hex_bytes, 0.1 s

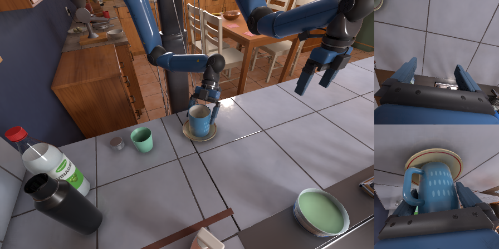R 32 487 533, -29 79 -53, 88 0 -48, 94. L 388 321 482, 0 100 0, 93 0 37, 94. Camera 559, -3 70 71, 100 5 0

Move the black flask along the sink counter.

8067FB74B800800800000800800800800800800000
